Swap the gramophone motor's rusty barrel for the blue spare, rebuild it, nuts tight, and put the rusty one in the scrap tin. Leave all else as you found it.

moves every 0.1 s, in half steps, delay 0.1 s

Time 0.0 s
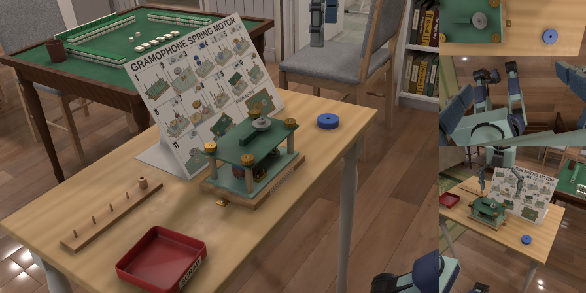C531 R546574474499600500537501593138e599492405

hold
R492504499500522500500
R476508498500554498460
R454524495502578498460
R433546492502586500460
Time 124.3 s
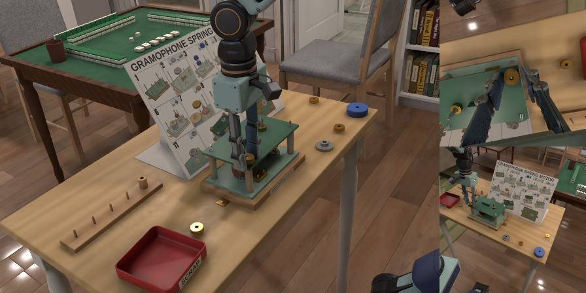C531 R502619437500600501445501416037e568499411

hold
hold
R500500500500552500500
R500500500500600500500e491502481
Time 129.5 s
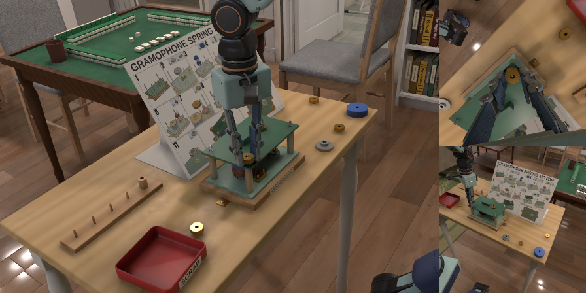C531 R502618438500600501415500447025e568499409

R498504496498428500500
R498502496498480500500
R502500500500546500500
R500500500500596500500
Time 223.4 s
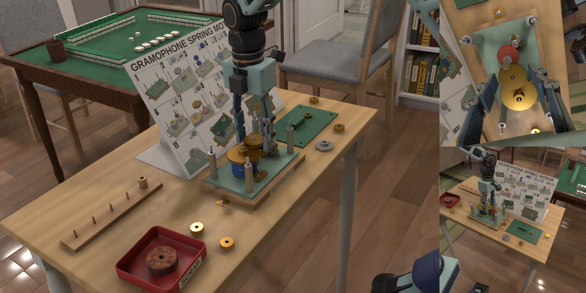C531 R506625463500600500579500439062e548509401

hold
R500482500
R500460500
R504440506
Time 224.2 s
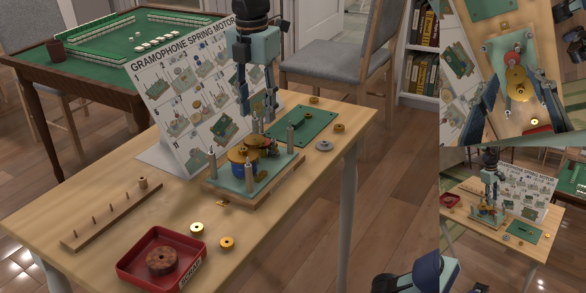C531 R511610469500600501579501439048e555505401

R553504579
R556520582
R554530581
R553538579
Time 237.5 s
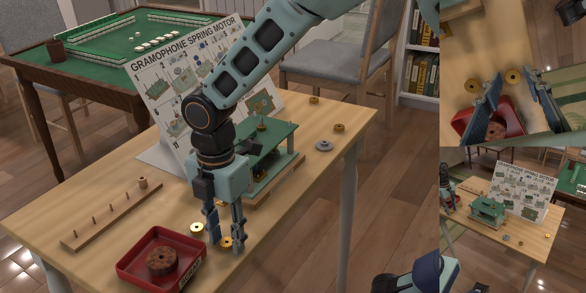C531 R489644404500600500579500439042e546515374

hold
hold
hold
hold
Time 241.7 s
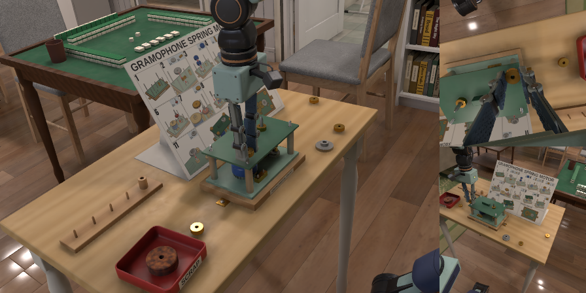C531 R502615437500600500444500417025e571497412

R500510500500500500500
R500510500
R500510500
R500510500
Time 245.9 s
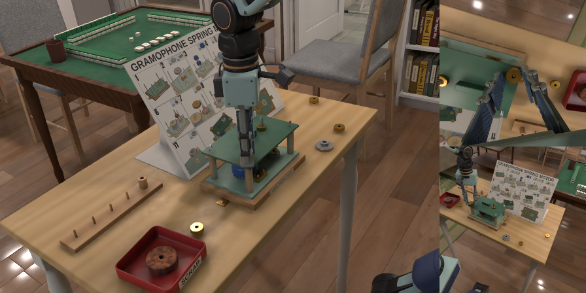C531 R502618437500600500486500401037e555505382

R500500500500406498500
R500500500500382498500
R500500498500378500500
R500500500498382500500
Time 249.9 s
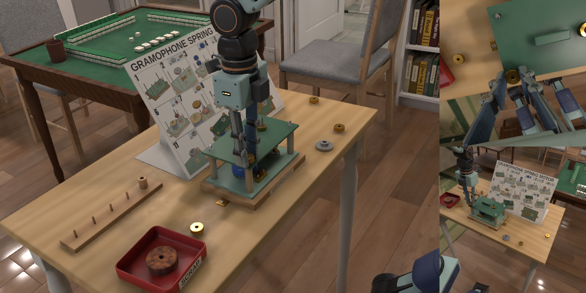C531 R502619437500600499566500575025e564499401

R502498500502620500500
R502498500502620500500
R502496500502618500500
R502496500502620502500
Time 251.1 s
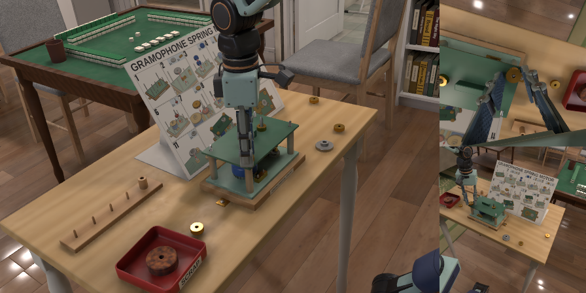C531 R502618437499600500486500401037e556505382

hold
hold
R500500500500448500500
R500500500498400498500
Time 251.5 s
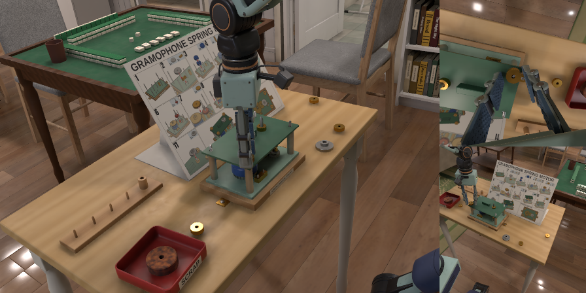C531 R502618437500600500483500401037e555506382

R500500502498382498500
R500502500500382498500
R500500498500378500500
R500500500498380500500
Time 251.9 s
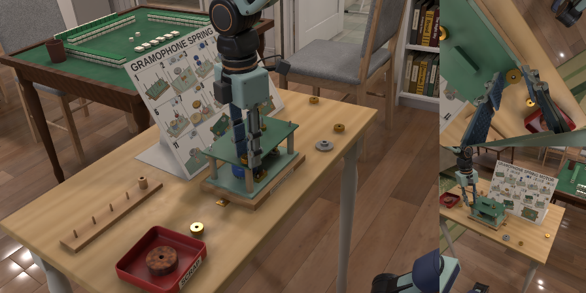C531 R502619438500600500560500420037e559502390

R500500500498380498500e510494523
R500500500500382498500
R500500498500382498500
R500500500498380498500
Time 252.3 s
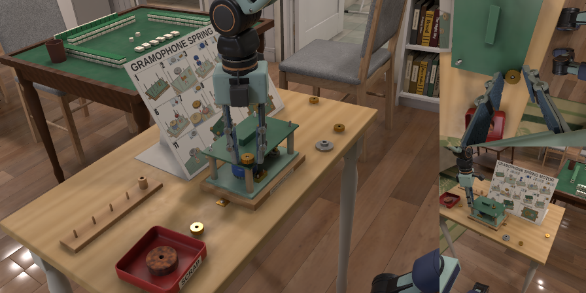C531 R502618437500600500600500498037e562500395

R500500500498380498500
R500500500498380500500
R500500500498382500500
R500500500500382498500
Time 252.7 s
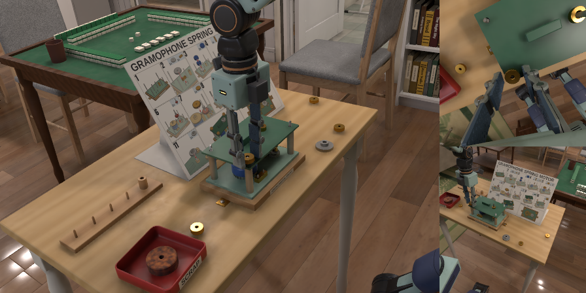C531 R502618437500600500564500577037e565499401

R500500500500382498500
R500500500498380500500
R500500500498380500500e505498512
R500502500500378500500
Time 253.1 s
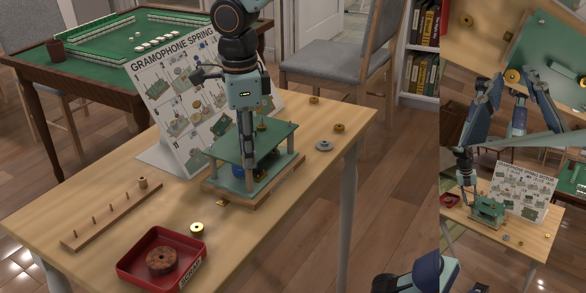C531 R502618438500600500480500598037e566498405

R500502498500378498500
R500500500500380498500
R500500500500380500500
R500500500498380500500
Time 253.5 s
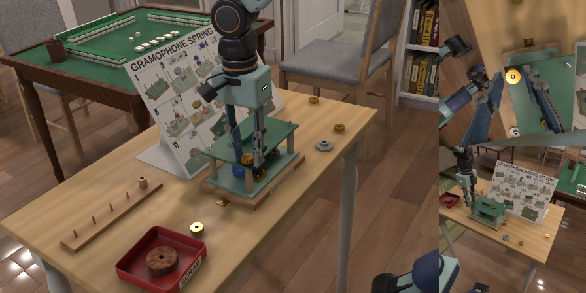C531 R502618437500600500411500545037e567498408

R500500500498382498500
R500500500500388500481
R500500500500428500500
R500498500500482500500
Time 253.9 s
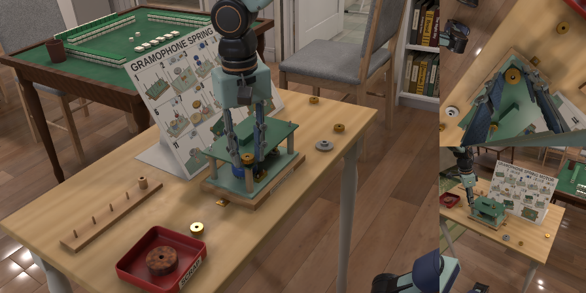C531 R502619437500600500409500460035e569498412

R500500500500546500500
R500500500500596500500
R500500500500618500492
R500500500502620500500e493500478
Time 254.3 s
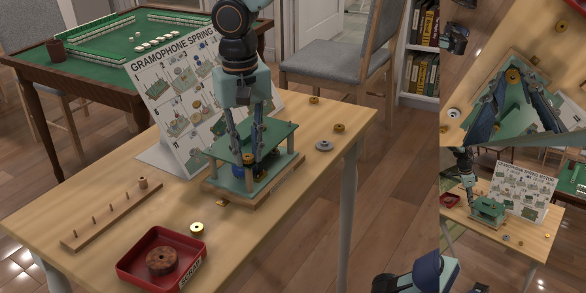C531 R502618437500600500402500483025e569498411

R500500500502618500500
R500500500502620502500
R502500502500622502500
R502498502500620502500
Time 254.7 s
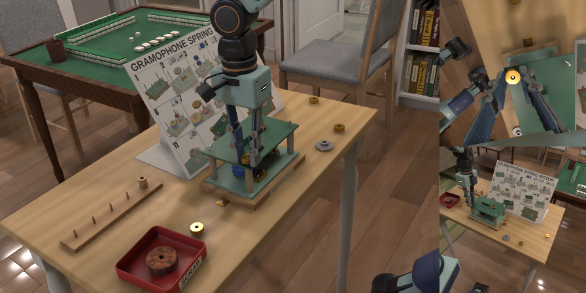C531 R502619437500600500425500567025e567498407

R502498500500620500500
R502498500502620500500
R502498500502622500500
R502498500500622500500e488504475
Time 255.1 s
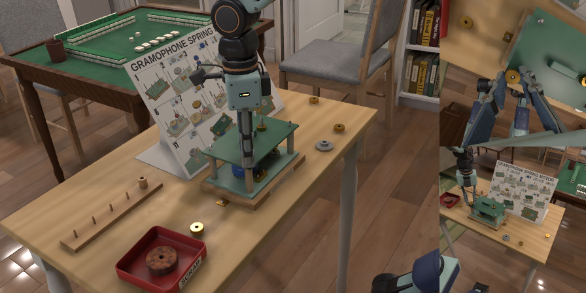C531 R502619437500600500505500600025e566499404

R502498502500620500500
R502498500502618500500
R502498500502618500500
R502498502502620500500
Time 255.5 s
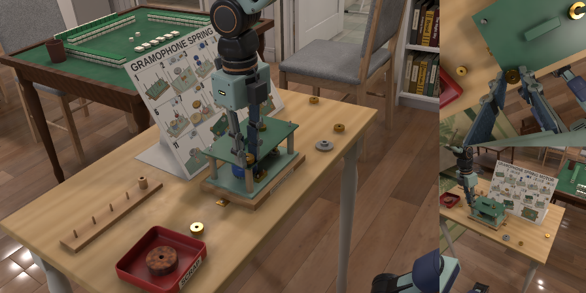C531 R502619437500600500582500558025e564499399

R502496502502622500500
R502496502502620502500
R502496502502618502500
R500496502502622502500
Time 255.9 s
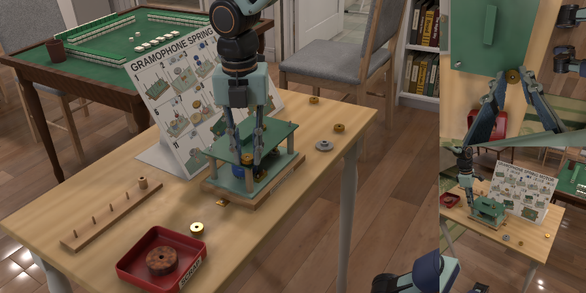C531 R502619437500600500596500473025e561501394

R500496502502622502500e483512463
R500496502502618502500
R500496502502618502500
R500494502502612500512
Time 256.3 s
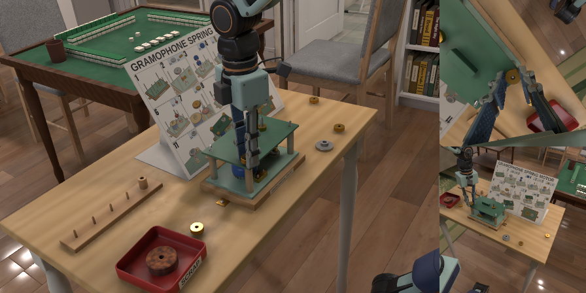C531 R502619437500600499537499407025e558503387

R500494502502572500500
R500494502502518500500
R500494502502456500500
R500496502502404500500
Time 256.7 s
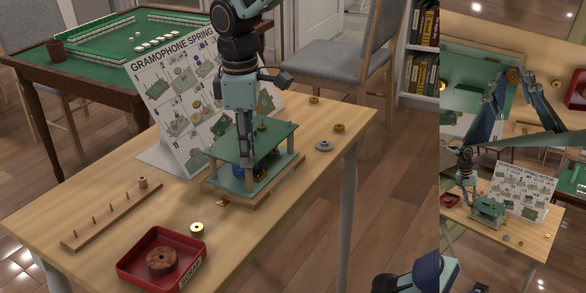C531 R502619437500600499486499401025e555506383

R502498500500382498500
R500502498500378498500
R500500500500380498500
R500500500498382498500
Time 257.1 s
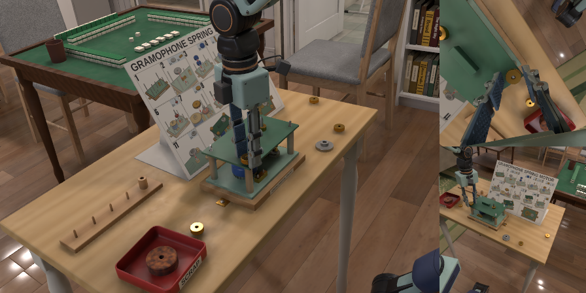C531 R502619437500600500561500421037e559502390

R500500498498382498500e512494523
R500500498498380500500
R500500498498380500500
R500502502500380498500
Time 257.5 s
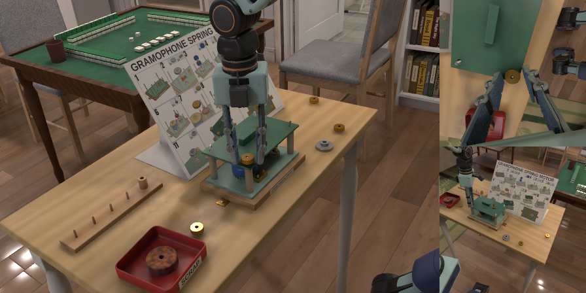C531 R502619437500600500600500497037e562500396

R500502500500380498500
R500500500498378498500
R500500500498380498500
R500500500498380500500
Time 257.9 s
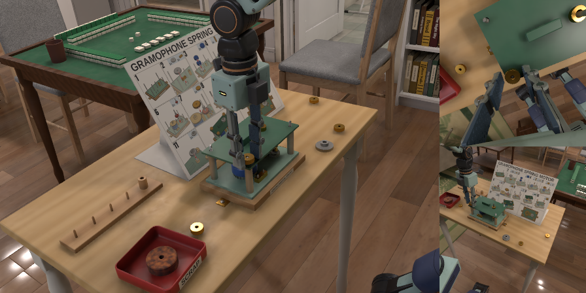C531 R502619437500600500564500577037e564499401

R500500500500382500500
R500500500500382500500e505498510
R500500498498382498500
R500500500498380498500
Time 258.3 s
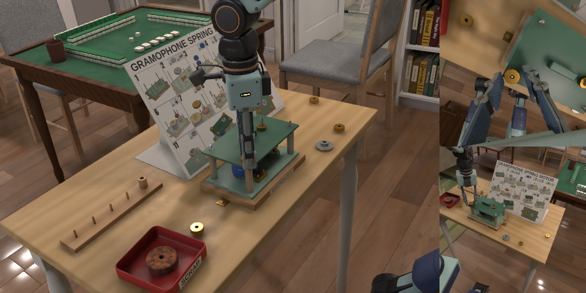C531 R502619438500600500480500598037e566499405

R500500502500378500500
R500500500500378500500
R500500498500380500500
R500500500500380498500
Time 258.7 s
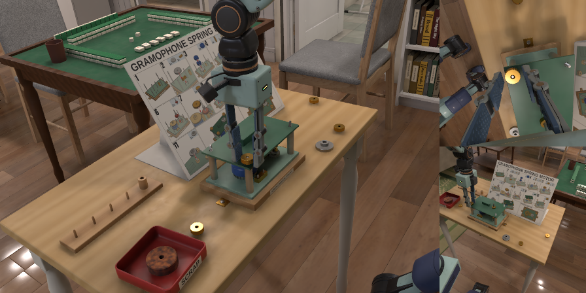C531 R502619437500600500411500545037e568498408

R500500500498380498500
R500500500498382500500
R500500500498382500500
R500500500500388500481
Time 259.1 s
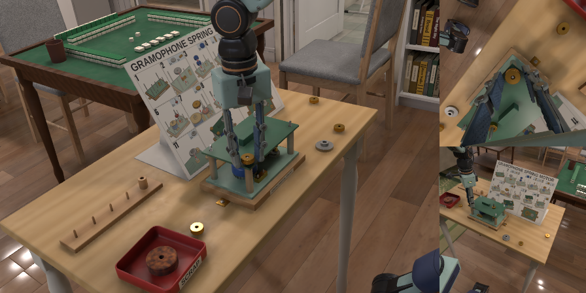C531 R502619437500600500409500458037e569498412

R500500500500430500500
R500500500500472500500
hold
hold
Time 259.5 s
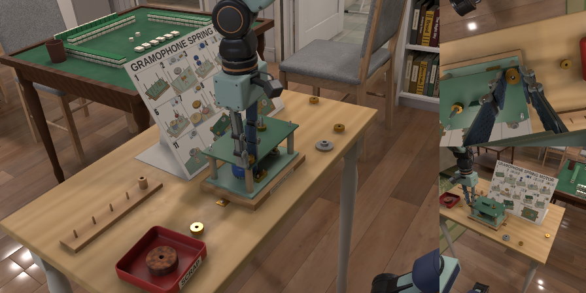C531 R502619437500600500445500417026e570498414

hold
R500500500500502500492
hold
R500500500500500500500
hold
R500500500500508500500e497500492
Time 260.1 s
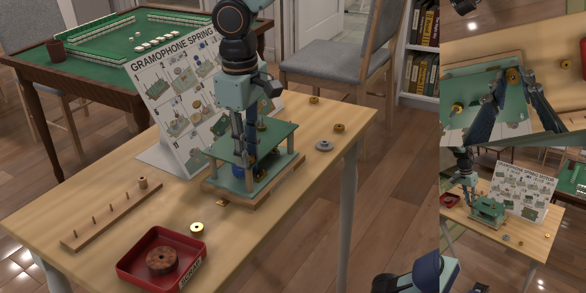C531 R502619437500600500444500417025e570498414

R500500500500550500500e495500486
R500500500500594500500
R500500500500614500500
R500500500502620502500
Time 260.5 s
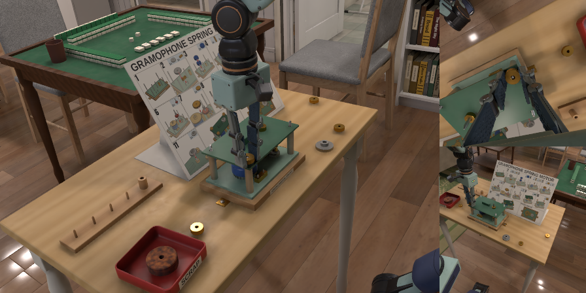C531 R502619437500600500419500442025e569498412

R500500500502622502500
R500500500502620500500
R500500500500620500500
R500500500500618502500
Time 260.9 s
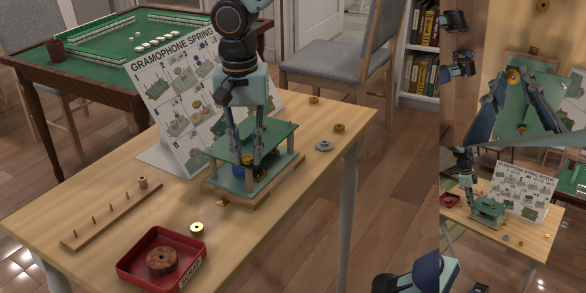C531 R502619437500600500404500528025e568498409

R502500500502620502500
R502500500502620502500
R502498502502620500500
R502498502500622500500e488502477
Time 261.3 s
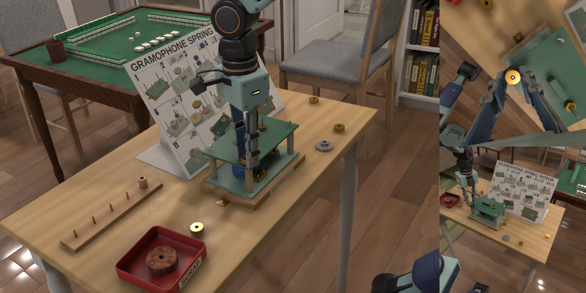C531 R502619437500600500461500592025e567499406

R502498500502620500500
R502498500502618500500
R502498500502618502500
R502498500502622502500
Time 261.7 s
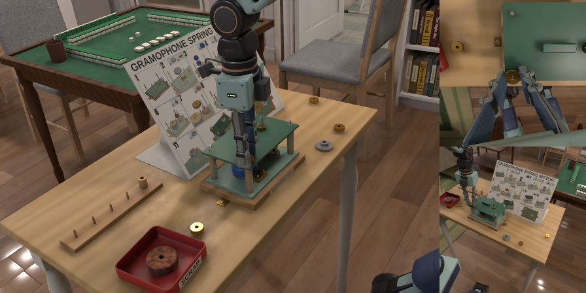C531 R502619437500600500548500588025e564499401

R502498502502622500500
R502498502500618500500
R502498502500618502500
R502498500502620502500
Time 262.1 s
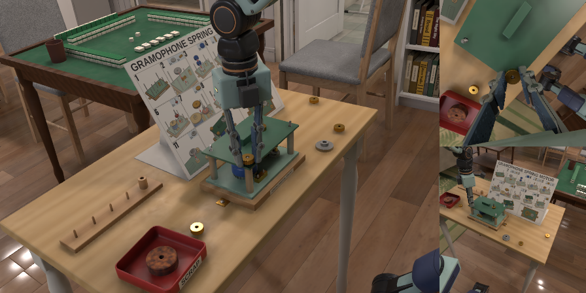C531 R502619437500600500599500517025e562500397

R502496502502622502500
R500496502502620502500e484510467
R500496502502620502500
R500496502502620502500
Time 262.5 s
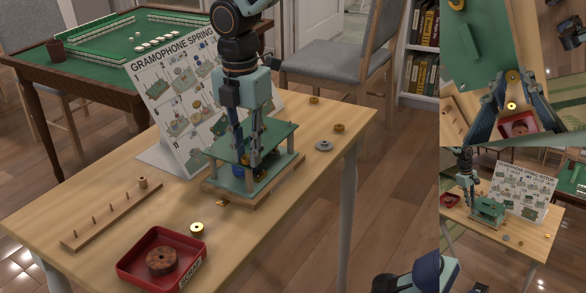C531 R502619437500600500574500433025e560502391

R500496502502620502500
R500496502502612502512
R500494502502570500500
R500496502502520500500
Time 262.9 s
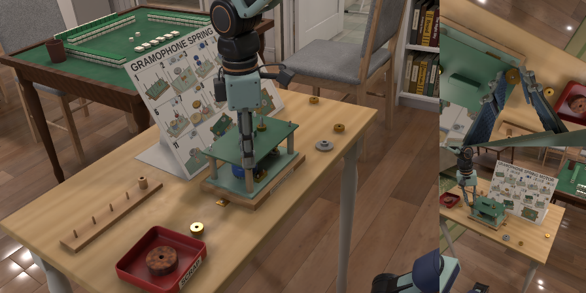C531 R502619437500600499496499400026e556505384

R502502500502456500500
R502502498500406498500
R500500500500384498500
R498500500500380498500
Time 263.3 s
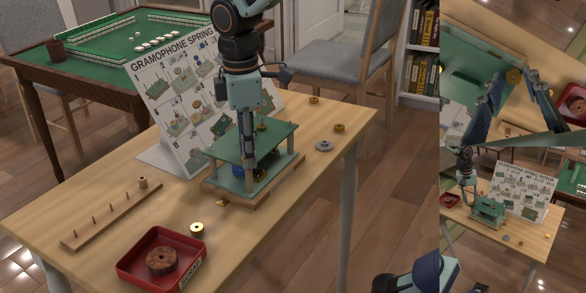C531 R502619437500600500520500402037e557503386

R500500500500380500500e516490527
R500500500498380500500
R500502498498382498500
R500500500500382498500
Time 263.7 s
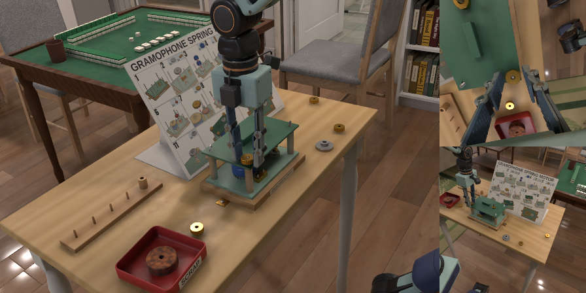C531 R502619437500600500589500455037e561501393

R500500500500380498500
R500500500498380498500
R500500500498382498500
R500500500498380500500
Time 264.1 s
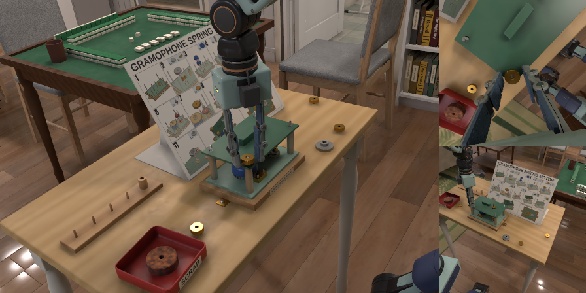C531 R502619437500600500591500541037e563500399

R500500500498382500500
R500500500500380500500
R500500500500380498500e505498512
R500500500500380498500
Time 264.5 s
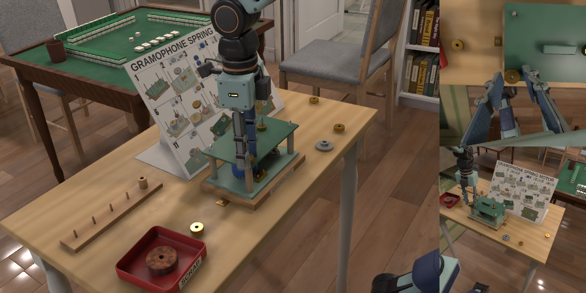C531 R502619437500600500524500597037e566499404

R500502500498380498500
R500500500498382500500
R500500500500382500500
R500500500500382500500
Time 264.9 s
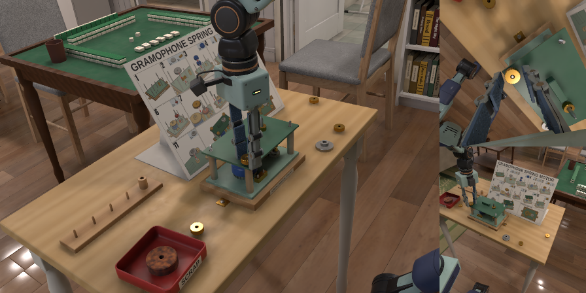C531 R502619438500600500439500579037e567498407

R500500500500380498500
R500500500500378498500
R500500498498382500500e505500510
R500500500498390500479
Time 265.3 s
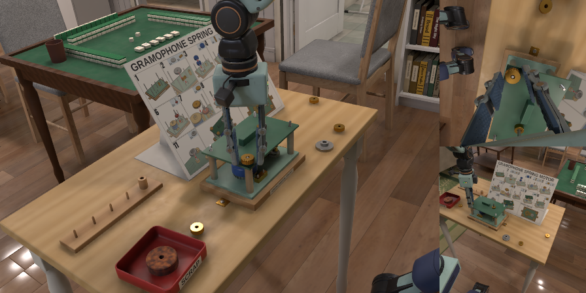C531 R502619438500600501400500501037e568498411

R500500500500428500500
R500500500500480500500
R500500500500546500500
R502500500500596500500
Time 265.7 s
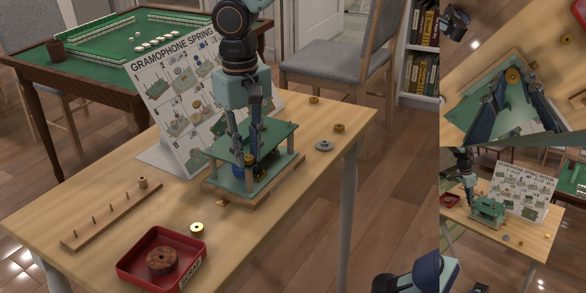C531 R502619438500600500413500451026e569498412

R500500500500616500500
R500500500500618500500
R500500500502620500500
R500500500502622502500
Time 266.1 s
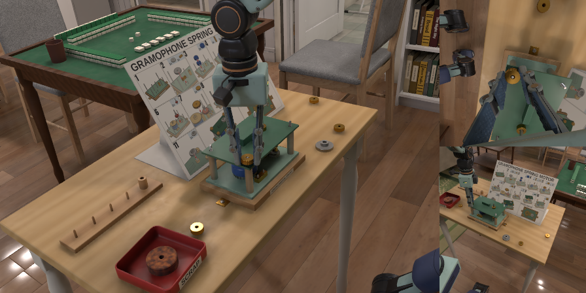C531 R502619438500600500404500527025e568498409

R500498500502618502500
R500498500502620502500
R500498500502620502500
R500498500502620502500
